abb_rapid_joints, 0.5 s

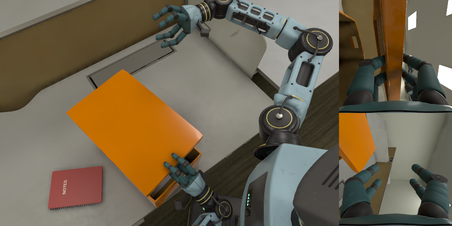R joints 70 116 -67 95 1 57 97, 439 -483 479, 79 61 -8, 5 6 100, 67, tips 19 -42 131, 19 41 131, -19 41 131, -19 -41 131. L joints 65 2 -121 113 -57 -98 -75, 349 -142 278, 80 -49 36, -30 20 93, 0, tips 19 9 127, 19 -6 126, -19 -6 127, -19 9 128. Torso joints 691. Camera 310 71 995, 9 -47 -88, -98 -18 0
T_ROB_R: MoveAbsJ [70.5,115.5,-67.2,95.4,0.8,56.6,97.0], vmax, fine, tool0;
T_ROB_R: g_MoveTo 66.9;
T_ROB_R: Set_thumb [18.8,-41.9,131.1];
T_ROB_R: Set_index [18.6,41.2,131.0];
T_ROB_R: Set_middle [-18.6,40.7,131.0];
T_ROB_R: Set_ring [-18.6,-40.6,131.2];
T_ROB_L: MoveAbsJ [64.6,1.8,-121.0,112.7,-57.1,-97.6,-74.7], vmax, fine, tool0;
T_ROB_L: g_MoveTo 0.0;
T_ROB_L: Set_thumb [18.8,9.0,127.4];
T_ROB_L: Set_index [18.6,-6.0,126.3];
T_ROB_L: Set_middle [-18.6,-6.4,126.8];
T_ROB_L: Set_ring [-18.6,8.5,127.8];
Set_torso [691.3];

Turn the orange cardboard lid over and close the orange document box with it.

T_ROB_R: MoveAbsJ [51.8,103.3,-44.1,92.3,-30.6,58.5,116.5], vmax, fine, tool0;
T_ROB_R: g_MoveTo 69.8;
T_ROB_R: Set_thumb [18.8,-43.0,131.0];
T_ROB_R: Set_index [18.6,43.4,130.8];
T_ROB_R: Set_middle [-18.6,42.8,130.8];
T_ROB_R: Set_ring [-18.6,-42.7,131.0];
T_ROB_L: MoveAbsJ [61.7,4.0,-121.5,114.9,-54.4,-95.3,-75.8], vmax, fine, tool0;
T_ROB_L: Set_thumb [19.2,-12.0,114.5];
T_ROB_L: Set_index [17.6,18.0,110.3];
T_ROB_L: Set_middle [-19.6,14.6,115.8];
T_ROB_L: Set_ring [-19.6,-25.4,98.8];
